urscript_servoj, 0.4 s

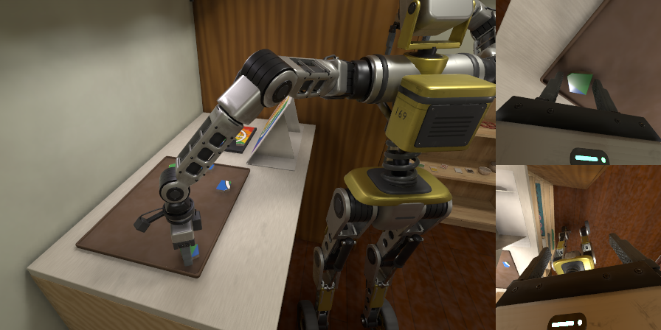R joints 110 34 -65 110 -60 116 -93, 321 -118 1258, 0 0 -100, 0 -100 0, 110. L joints 68 137 -142 71 -35 41 1, -203 629 887, 0 0 -100, 98 20 0, 56. Torso joints 484. Base. Camera -667 501 1441, 84 -5 -54, -6 -100 0
servoj([1.9114, 0.5852, -1.1381, 1.9166, -1.0420, 2.0199, -1.6196]) # right
rq_move(0) # right
servoj([1.1947, 2.3986, -2.4773, 1.2412, -0.6112, 0.7216, 0.0122]) # left
rq_move(125) # left
set_torso([0.484])
set_base([0.000, 0.000, 0.0000])

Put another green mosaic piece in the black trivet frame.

servoj([1.1915, 2.3998, -2.4749, 1.2431, -0.6106, 0.7223, 0.0121]) # left
rq_move(171) # left
set_base([0.000, 0.000, -0.0001])
